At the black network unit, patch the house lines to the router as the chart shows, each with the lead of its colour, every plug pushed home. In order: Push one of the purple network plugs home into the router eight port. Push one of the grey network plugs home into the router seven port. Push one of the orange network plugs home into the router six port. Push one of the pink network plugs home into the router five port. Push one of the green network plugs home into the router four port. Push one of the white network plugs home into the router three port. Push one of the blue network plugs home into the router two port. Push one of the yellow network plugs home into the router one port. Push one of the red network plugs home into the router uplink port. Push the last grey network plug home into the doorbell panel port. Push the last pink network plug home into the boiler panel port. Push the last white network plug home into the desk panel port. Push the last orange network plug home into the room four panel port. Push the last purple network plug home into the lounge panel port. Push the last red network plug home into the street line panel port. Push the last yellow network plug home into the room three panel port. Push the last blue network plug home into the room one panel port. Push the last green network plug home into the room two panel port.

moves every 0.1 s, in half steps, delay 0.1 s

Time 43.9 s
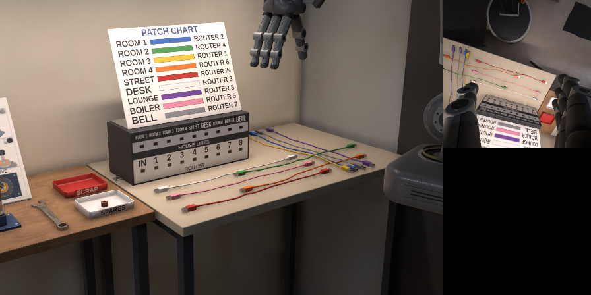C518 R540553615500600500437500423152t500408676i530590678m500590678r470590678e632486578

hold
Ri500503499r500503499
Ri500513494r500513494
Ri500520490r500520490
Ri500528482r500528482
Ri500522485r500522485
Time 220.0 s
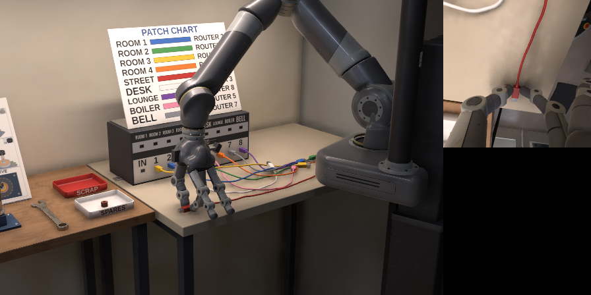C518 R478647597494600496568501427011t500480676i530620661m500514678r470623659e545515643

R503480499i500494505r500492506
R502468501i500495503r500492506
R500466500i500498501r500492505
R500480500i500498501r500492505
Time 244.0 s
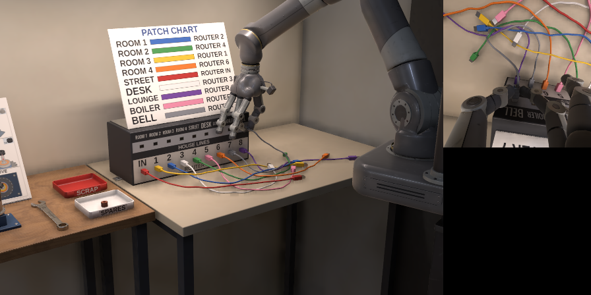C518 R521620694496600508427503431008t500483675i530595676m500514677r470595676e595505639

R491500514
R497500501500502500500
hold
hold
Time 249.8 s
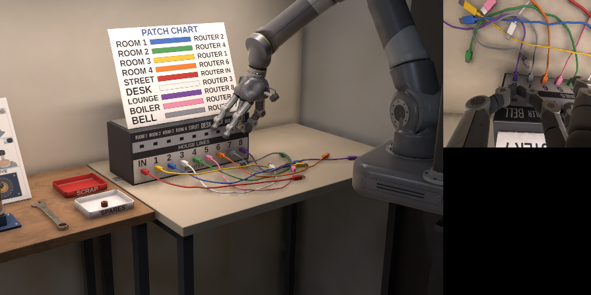C518 R520621694484598514423497436000t500487676i530611668m500507678r470610668e600501635

hold
hold
R500500500t500501499
hold
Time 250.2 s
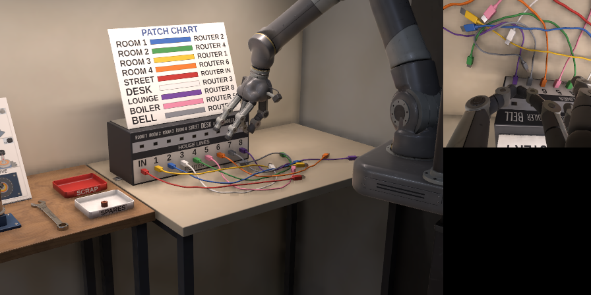C518 R522621691484598515422497437000t500487675i530611668m500507678r470610668e601500633

Rm500497499
R500500500500492500500t500498500i500503498m500502500r500504498
R502502501498484499500t500491500i500510493m500511500r500509494
R504504499498476499500t500487501i500513490m500516501r500512491
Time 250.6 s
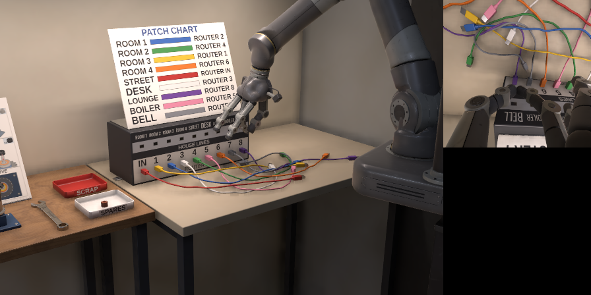C518 R522621691484598515423497436000t500487675i530611668m500507678r470610667e601500633

R504504499498470499500i500511491r500510491
R507506498498466499500r500507494
R507508498499466497500t500497500m500503500
R509510499497466497500
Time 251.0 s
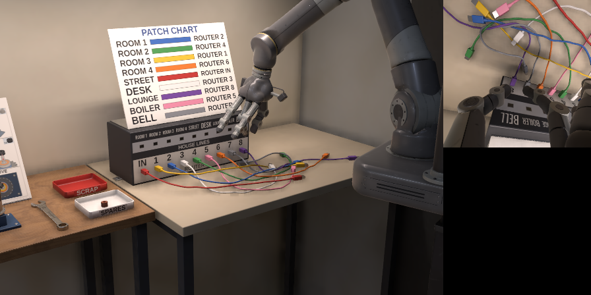C518 R523622691482598509440497420024t500475676i530624658m500522679r470623658e604501637

R508510501497464497500
R509510499499464497500t500501500
R509508499499464497500m500499500
R510510497499466497500
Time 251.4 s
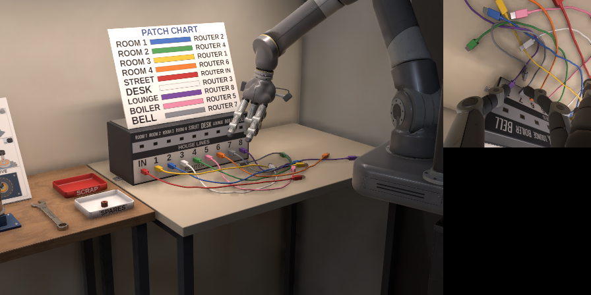C518 R525624690483598503464497407026t500474676i530625657m500523678r470625657e606503642

R509512499499466497500
R511512499499466497500
R510512497499468497500
R510512495501474498500
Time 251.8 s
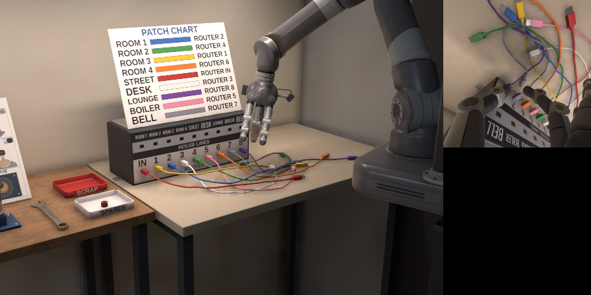C518 R527627690485599498490496401024t500475676i530625657m500522678r470625657e609506646

R512516496500480500500
R518522496500490500500
R523528495
R523530493500500500500
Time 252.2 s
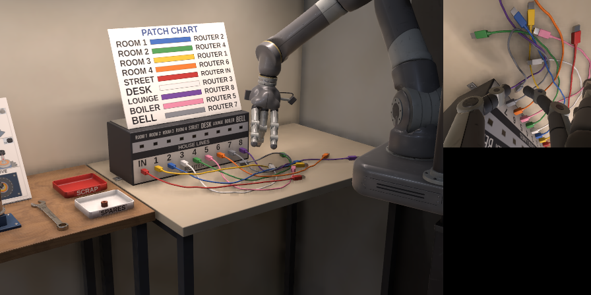C518 R530631689486599495506496400024t500475676i530625657m500522678r470625657e610508649

R520526492
R511514498
hold
R500500500
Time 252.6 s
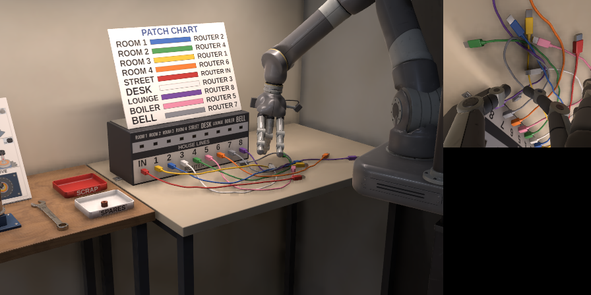C518 R534636688486599495506496400024t500475676i530625657m500522678r470625657e611508649

hold
Rm500499500
R497506495500494500500t500503499i500498502m500494498r500498502
R496512492501486498500t500503500i500501500m500498500r500500501
R496520492501484498500t500503499i500499501m500496499r500499501
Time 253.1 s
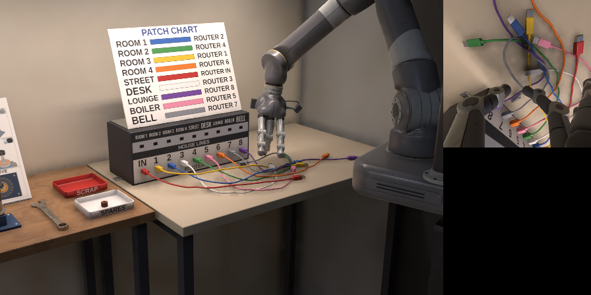C518 R534637687486599495509496401020t500476676i530624657m500520678r470624657e611508650

R498526493500484500500t500501500i500500499m500501500r500500499
R499530496500488500500m500501500
R499530497i500503497r500504497
R499528497r500505496
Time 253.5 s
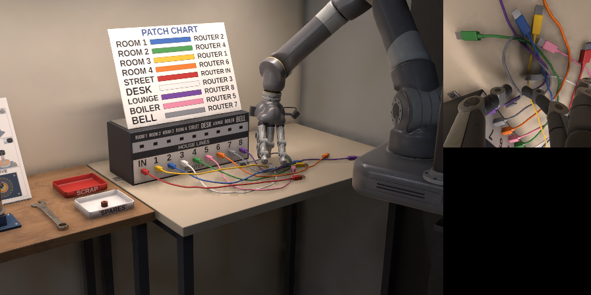C518 R534643686487599494520496402018t500478675i530620661m500519678r470620661e610512653

R501524498500500500500i500505496
R501514498i500505496r500501499
R500504500
R500500500i500501499
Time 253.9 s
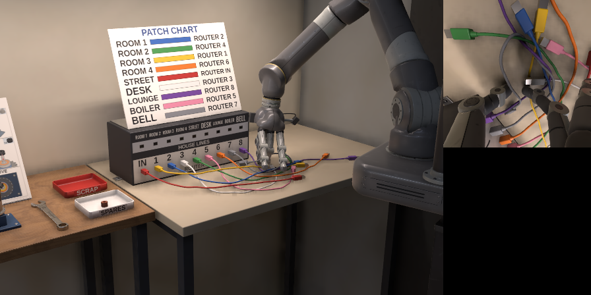C518 R534647685487599494520496402019t500478675i530624658m500520678r470625657e609514655

Rt500503501m500497501
Rt500504500m500496500
Rt500504500m500496500
Rt500505500m500495500
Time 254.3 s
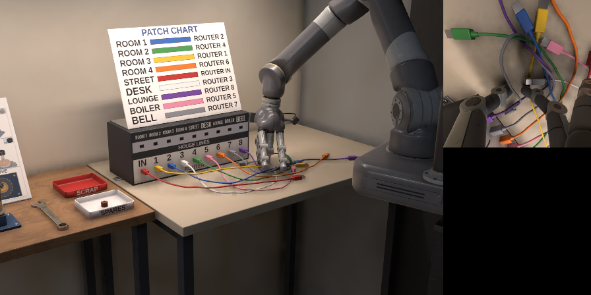C518 R534647685487599494520496402014t500480676i530623658m500517678r470624657e609514655

Rt500505500m500495500
Rt500505500m500495500
Rt500505500m500495500
Rt500505500m500495500
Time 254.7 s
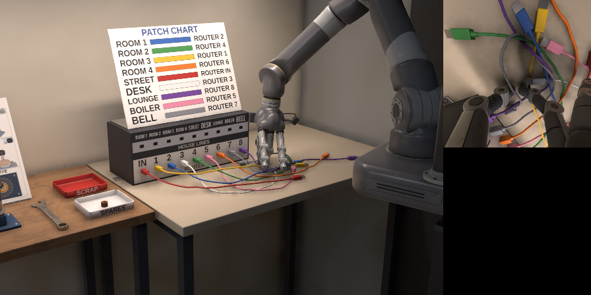C518 R534647685487599494520496402004t500485676i530623658m500512678r470624657e608514655

Rt500505500m500495500
Rt500502500m500499500
R500498500t500503499i500501499m500494498r500499501
R502484501t500506497i500497502m500490495r500494505
R501468503t500505498i500494505m500492497r500493506
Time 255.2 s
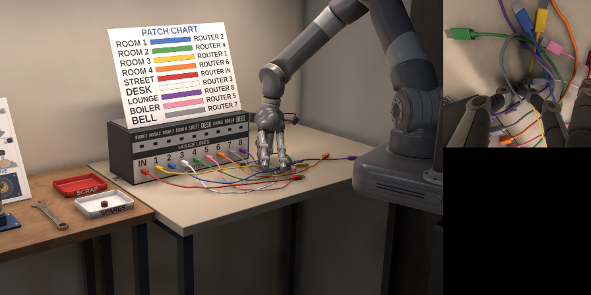C518 R534647685487599494520496402000t500488676i530623659m500509678r470624657e609514655

R503460503t500503499i500495504m500495498r500493506
R503460503t500505498m500492497r500493505
R504462501t500508497i500498501m500488495r500493505
R504468501i500497502r500492506
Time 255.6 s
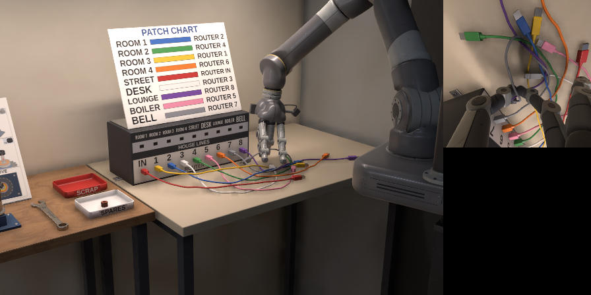C518 R534639686487599494520497402000t500488676i530614666m500508678r470617664e611510652

R502482501i500497502r500492505
R500494500i500499500r500492505
hold
Ri500502499r500494503
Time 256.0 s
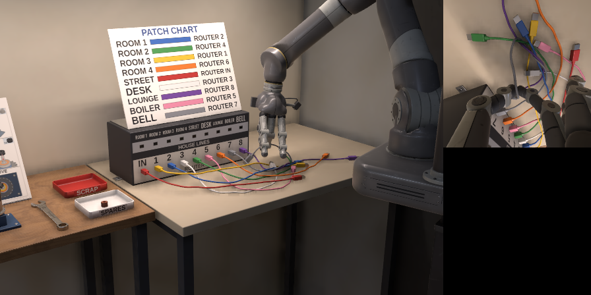C518 R535635686487599494520496402000t500489676i530606671m500507678r470606671e612508650

Rr500494503
R500494500500508500500r500494503
R502486501500516500500r500494503
R504474501500524500500r500495502
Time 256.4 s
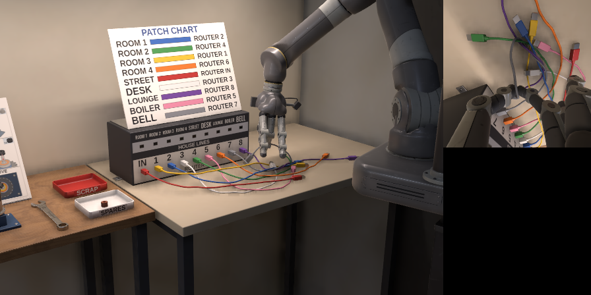C518 R535634686487599494517496402000t500489676i530606671m500507678r470600674e612508649

R507464504498532499500
R511458510498536499500i500501499r500498501
R518456517500536500500
R525464525500534500500
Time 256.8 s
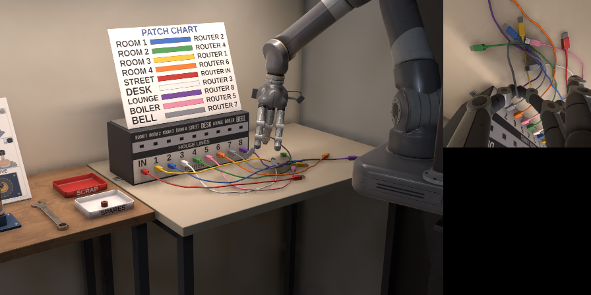C518 R536627687486599496494496400000t500489676i530607671m500507678r470595676e613503643

R530476531498530499500r500499500
R531490538497528501500
R535498541499528502500
R535504539500528500500
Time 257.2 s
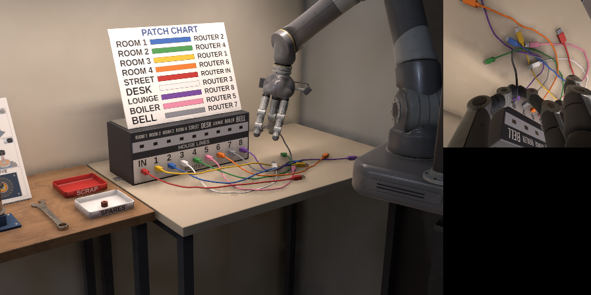C518 R542621694485599499470495405000t500489676i530603673m500507678r470594676e616501640

R531506540500528500500
R530510542500526500500
R530510542500526500500
R530510542500526500500
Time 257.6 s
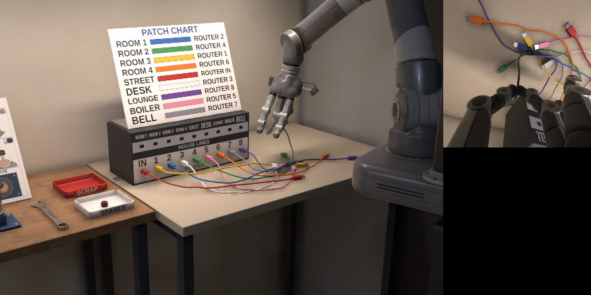C518 R550623703485599502451494413000t500489676i530603673m500507678r470594676e617502641

R528514541500526500500
R526516541500526500500
R528516541500526500500
R530520537500526500500
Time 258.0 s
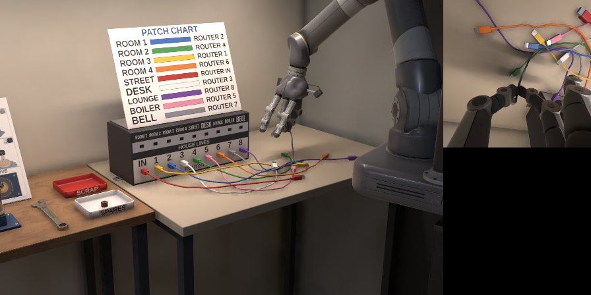C518 R556626712486599504434494425000t500489676i530603673m500507678r470594676e617504644

R530526531502526501500
R525532515502528501500
R520540498500530500500
R516542484500530500500
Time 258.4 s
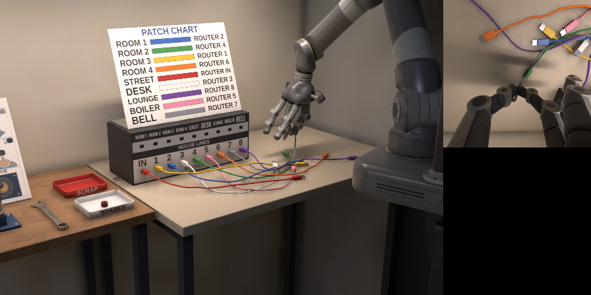C518 R562632719486599507420493441000t500489676i530603673m500507678r470594676e617506647

R513542475500530500500
R510536472500528500500
R508534471500522500500
R509532473
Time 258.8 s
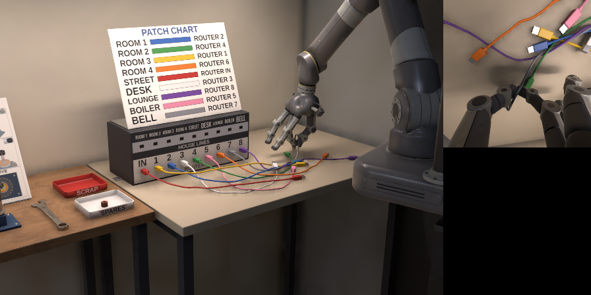C518 R565641714488599510408493461000t500489676i530603673m500507678r470594676e614506647

R510528478500502500500i500506496r500501500
R506516487t500503498m500494496r500508496
Rt500494500i500512492m500505499r500520489
R499498497t500488500i500519486m500513500r500522486
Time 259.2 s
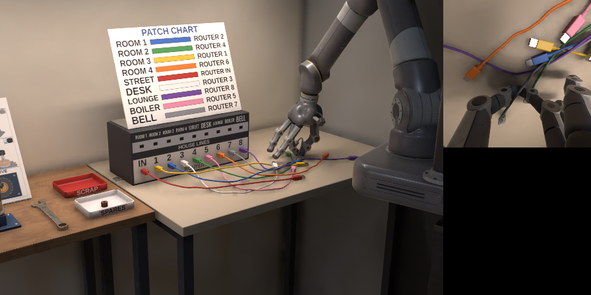C518 R567647710488599510407493465000t500489676i530604673m500507678r470596676e613506647

R498494499r500521486
R500484500i500510492m500510501r500513490
R500474500i500505496r500508494
R500466500t500498500i500504496r500504496
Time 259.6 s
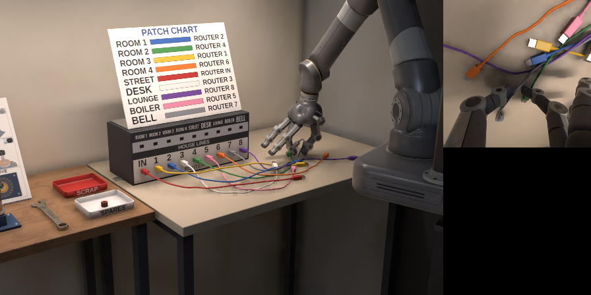C518 R567645710488599510407493465017t500479676i530621661m500519678r470620660e614505646

R500464500
R500468500r500501499
R500472500i500505496
R500484500i500503497
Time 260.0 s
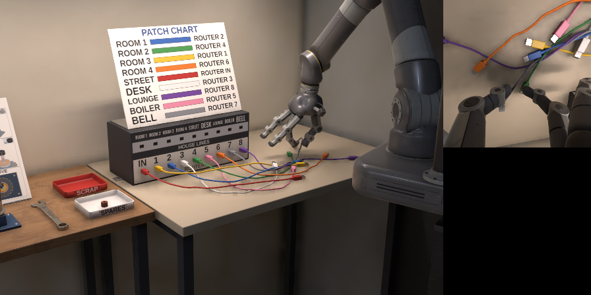C518 R567637710488599511407493465021t500477676i530621660m500521678r470624657e615502642

Ri500504496
Ri500501499
hold
R500498500
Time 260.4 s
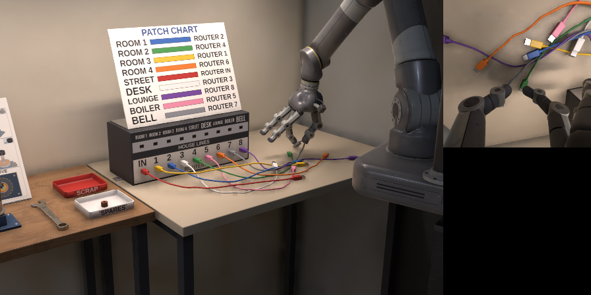C518 R567636710488599510407493465021t500477676i530625657m500521678r470625657e615502641

R500484506501498498500
R501470515499494497500
R504474539497488495500
R509490562498484493500
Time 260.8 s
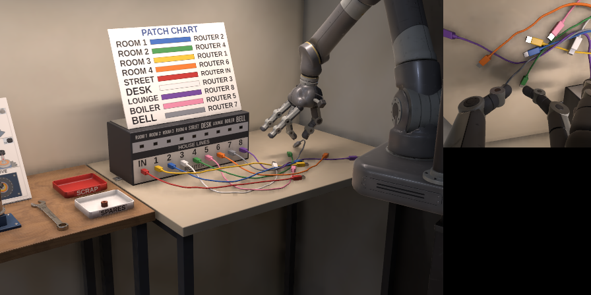C518 R567631712490599510408494462021t500477676i530625657m500521678r470625657e616501640

R510508575498482493500
R510520575499482491500
R507526559500486494500
R503528541499490496500
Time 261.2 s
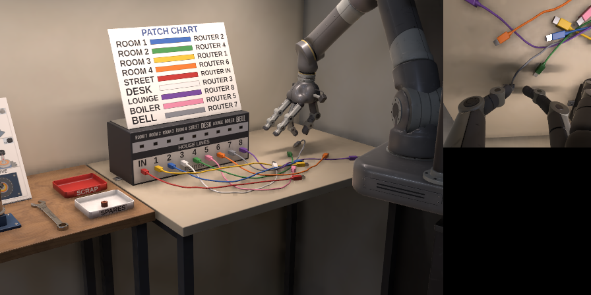C518 R569633728494600507414499450021t500477676i530625657m500521678r470625657e615509651

R501526522501494496500
R499522510
R499512502
R502504501e507504504
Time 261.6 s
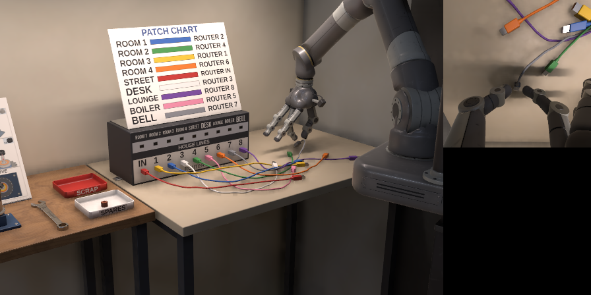C518 R570639732496600506416500446021t500477676i530625657m500521678r470625657e614514657

hold
hold
R498500499
hold
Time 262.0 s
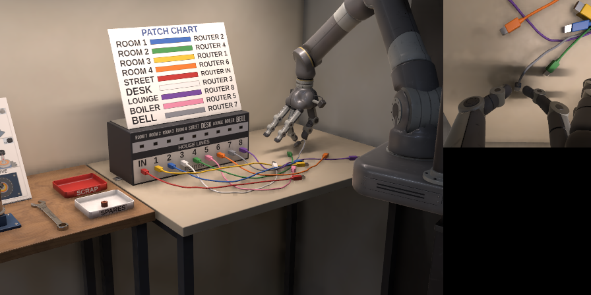C518 R570639733496600507416500447021t500477676i530625657m500521678r470625657e614515657

Rt500499500m500501500
R497504501500496500500
R494506504500490500500
R494512504499490502500
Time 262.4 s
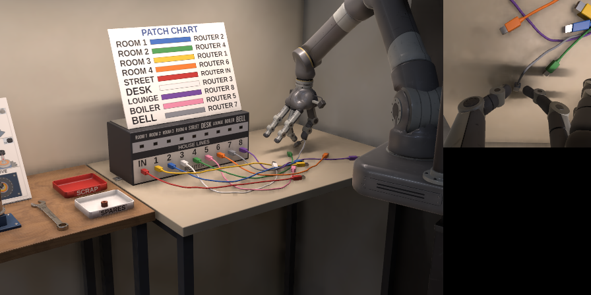C518 R569640733496600507417500445022t500476676i530625657m500522678r470625657e614515658

R494516504499494502500
R497520503500496500500
R497522503
R499516502
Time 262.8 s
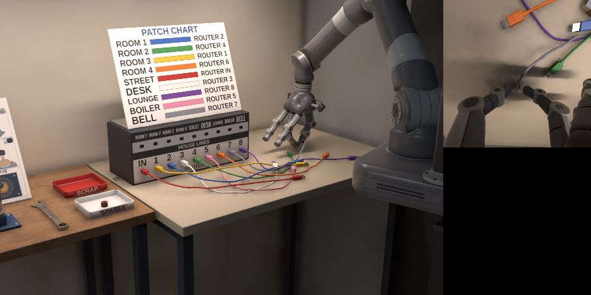C518 R568644734495600506420500441023t500476676i530625657m500522678r470625657e614518660

hold
hold
Rt500504500m500495500
Rt500505500
Rm500494500
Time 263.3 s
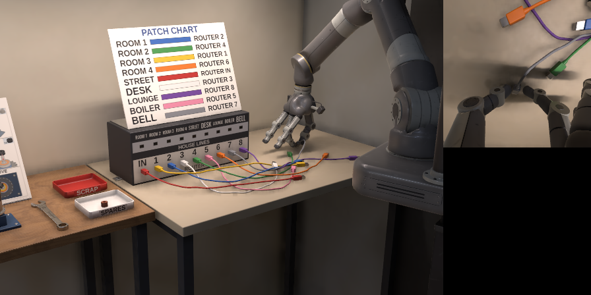C518 R568645734495600506419500441022t500476676i530625657m500521678r470625657e614519661

Rt500505500m500494500
Rt500505500m500494500
Rt500502499m500497498
Rt500504498i500496503m500493496r500496503
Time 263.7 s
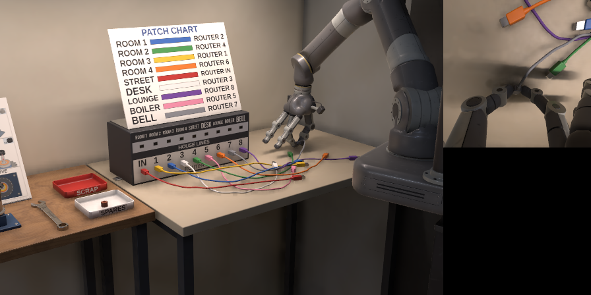C518 R568645734495600506419500441012t500481676i530625657m500516679r470625657e614519661

Rt500506497i500493506m500488494r500493506
Rt500507497i500493506r500493506
R501496503500504500500t500507497i500492506r500492506
R502494507500508500500i500492506r500492506
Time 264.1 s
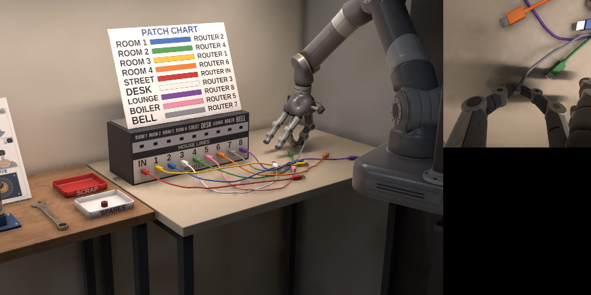C518 R568645734495600506419500441011t500481676i530619662m500515678r470619661e614519661

R502494513500516500500i500492506r500492506
R504498518500524500500i500492505r500492505
R507502523500528500500i500492505r500492505
R509504522500530500500i500492505r500492505
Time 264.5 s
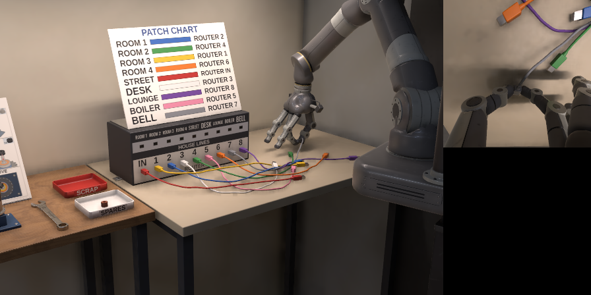C518 R569644737496600507413500451010t500482675i530610668m500515678r470610668e613519661

R506508513500522500500i500492505r500492505
R503512499500512500500i500493504r500492504
R501512492
R503512492t500505498i500499500m500491497
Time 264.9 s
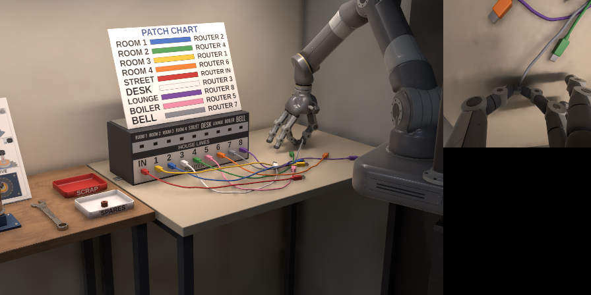C518 R570645739497600507406500465010t500482675i530602673m500515678r470602673e611521663

R501508496500500500500t500502499i500502499m500497499r500502499
R501502498t500499500m500501500r500504498
Rt500498500m500502500
Rt500497500m500503500
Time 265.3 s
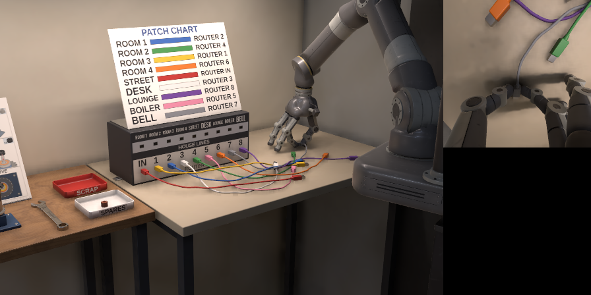C518 R571647738497600507406500467012t500481675i530601674m500516678r470599674e611521663

hold
Rt500498500r500501500
Ri500509495m500502500r500509495
Ri500515490m500502500r500516490
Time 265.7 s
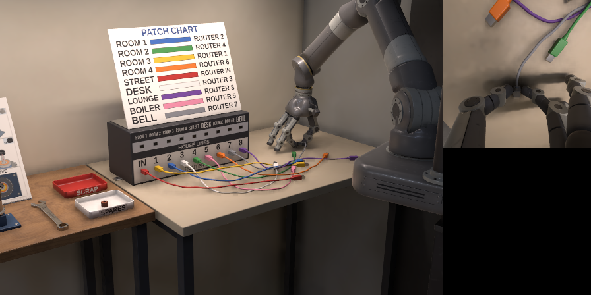C518 R571647738497600507406500466017t500478675i530601674m500519678r470602673e611521662

R501500498t500499500i500514491r500516489
R501498496i500510492r500514490
R502498494i500510492r500509493
Ri500508493r500506495
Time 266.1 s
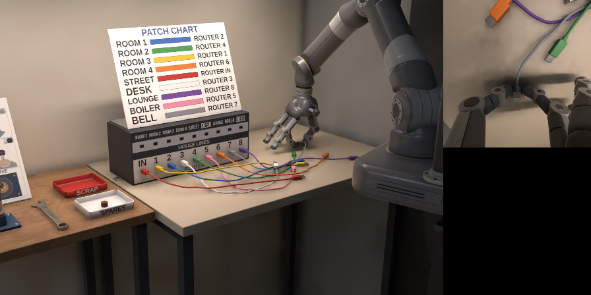C518 R571647738497600507406500466020t500478675i530616664m500520678r470618662e611521662

hold
R498500499i500503497r500502498
Rr500503497
hold
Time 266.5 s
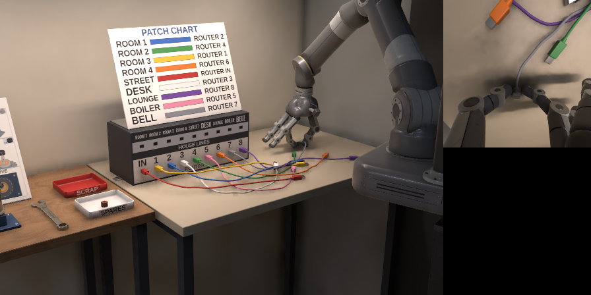C518 R571647737497600507406500467020t500477675i530623658m500521678r470622660e611520662

hold
R501498503494498498500r500504496
R501498504487496496500
R498498506479494493500
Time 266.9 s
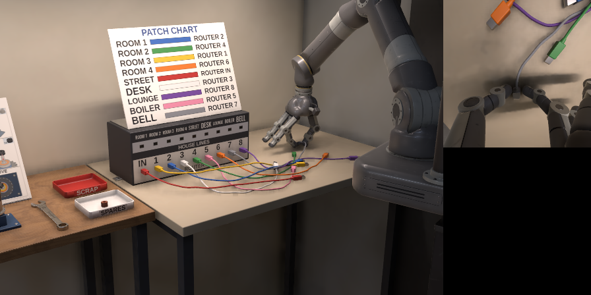C518 R571647737498600504406499466020t500477675i530624657m500521678r470622660e611521663

R498496506472492490500
R498494506468492487500
R497496508468490487500r500503497
R496496507470490488500
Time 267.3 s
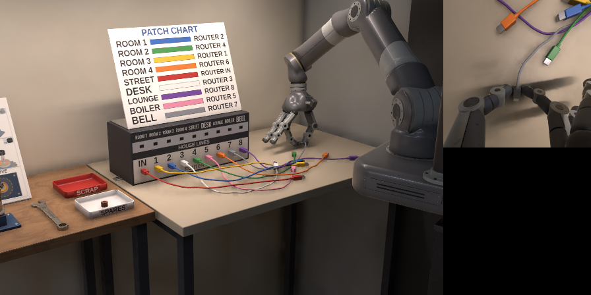C518 R571646738506598483408498460020t500477675i530624657m500521678r470622659e607531670

R496496505472492488500r500504496
R499498504478494490500
R497500501485496493500
R500500500493498496500
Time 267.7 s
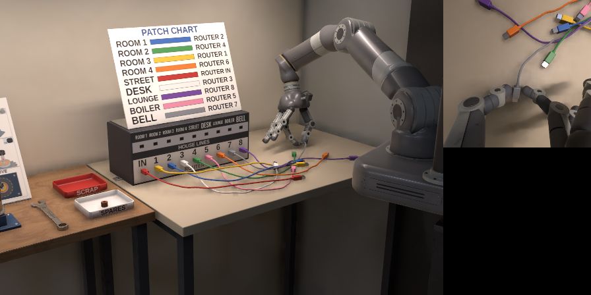C518 R570645739513593467411497455020t500477675i530624657m500521678r470621660e599548677

R500500500
hold
hold
Rt500504500m500496500r500503497
hold
